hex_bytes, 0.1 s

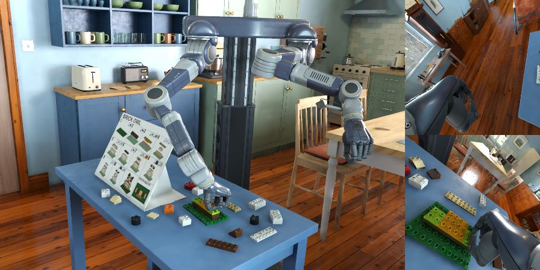R 64 613 1155, 0 100 0, 83 0 55, 0, tips 17 42 104, 19 53 105, 7 44 63, -10 41 57, -22 41 51. L 479 401 1102, 0 100 0, 1 0 100, 0, tips 17 -38 106, 18 -57 108, 6 -43 74, -10 -41 66, -21 -39 59. Base. Camera 641, 1 28 96, 100 -3 0

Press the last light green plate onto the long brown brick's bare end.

8057FC7CC800800800FFF7F37958427EB86083E8007FD83F8017FF8368007FD829800800800800800800FFF800800800800800800800800800800800800800800800800800800
